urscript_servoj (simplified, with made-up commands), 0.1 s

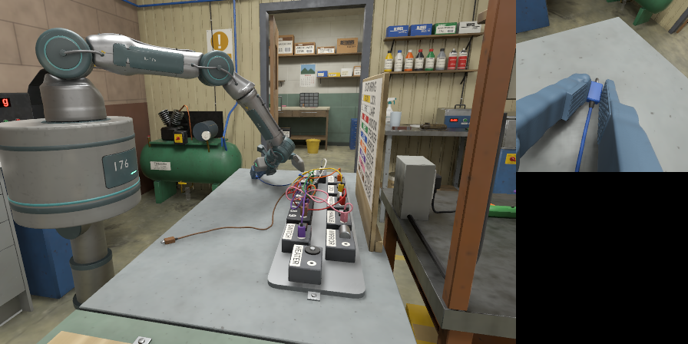R joints -36 88 57 65 64 39, 433 537 879, -53 62 -57, 76 65 0, 15. Torso joints 411. Base. Camera 735 -749 1237, -22 94 -25, 97 22 -2
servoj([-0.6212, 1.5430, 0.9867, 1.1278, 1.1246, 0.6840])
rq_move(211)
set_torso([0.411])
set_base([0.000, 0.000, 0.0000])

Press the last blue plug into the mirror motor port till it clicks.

servoj([-0.6217, 1.5410, 0.9898, 1.1270, 1.1240, 0.6852])
rq_move(254)
set_base([0.000, 0.000, 0.0004])
